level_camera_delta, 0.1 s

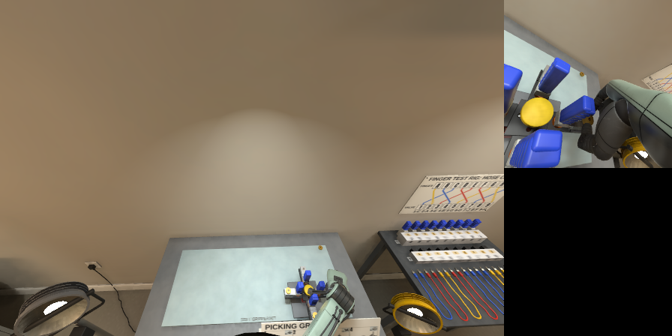R 365 958 340, 14 99 -6, 41 -1 91, 8, tips 22 36 129, 24 73 130, 8 54 76, -14 51 67. Base. Camera 1071, 0 60 80, 100 0 0

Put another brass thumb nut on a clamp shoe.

R499500500500500500492t501504499i501495498m500500500r500499501 B500500500
